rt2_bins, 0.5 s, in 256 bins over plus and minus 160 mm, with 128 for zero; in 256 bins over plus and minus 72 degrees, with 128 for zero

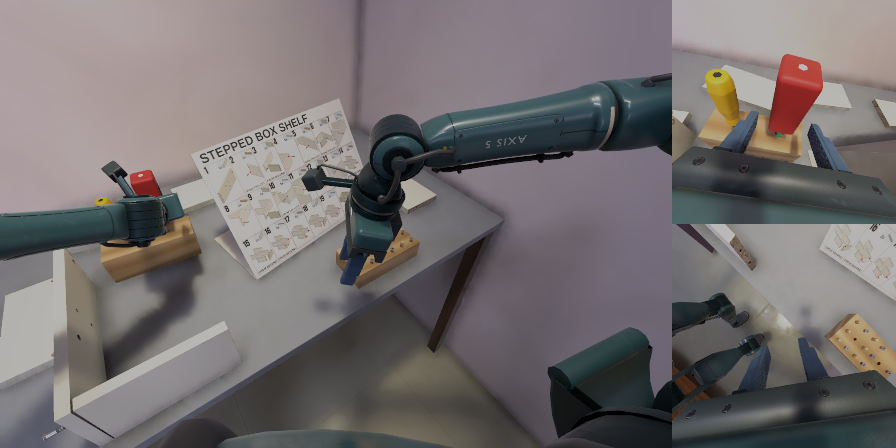R 401 -169 198, 8 23 -97, 93 -36 -1, 40. L 723 132 157, 84 11 -53, 12 -99 0, 70. Base. Head -22 42. Camera 107 -31 577, 69 -28 -67, -37 -93 0

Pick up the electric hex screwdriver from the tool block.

0 128 128 128 128 128 128 163 158 132 126 128 128 128 93 128 128 128 128 128
